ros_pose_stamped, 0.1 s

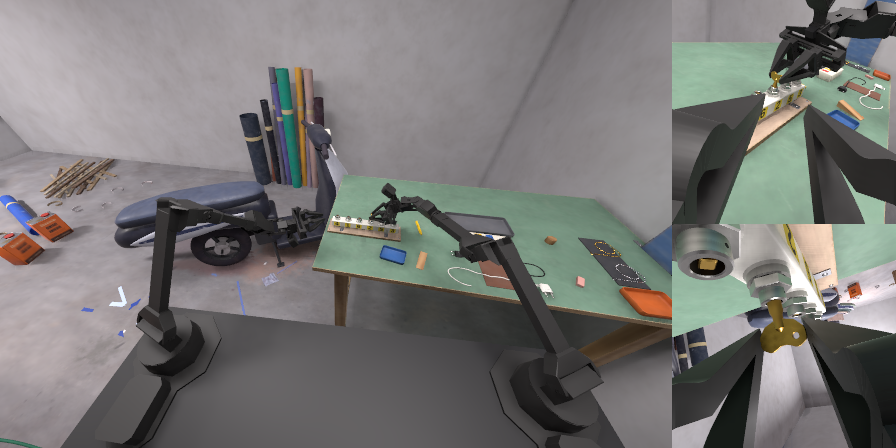R 642 -60 896, 23 80 -55, -96 29 1, 26. L 540 143 947, 45 -89 -6, -89 -45 0, 26. Camera -124 10 1514, 74 8 -66, 11 -99 0
right_pose: {position: {x: 0.6424, y: -0.0601, z: 0.8959}, orientation: {x: -0.525, y: 0.707, z: 0.286, w: 0.377}}
right_gripper: {position: 0.0261}
left_pose: {position: {x: 0.5396, y: 0.1433, z: 0.9474}, orientation: {x: 0.618, y: -0.382, z: 0.586, w: 0.360}}
left_gripper: {position: 0.0263}

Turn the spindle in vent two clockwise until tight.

right_pose: {position: {x: 0.6427, y: -0.0595, z: 0.8960}, orientation: {x: -0.520, y: 0.729, z: 0.264, w: 0.360}}
right_gripper: {position: 0.0224}
left_pose: {position: {x: 0.5395, y: 0.1433, z: 0.9474}, orientation: {x: 0.617, y: -0.382, z: 0.586, w: 0.361}}
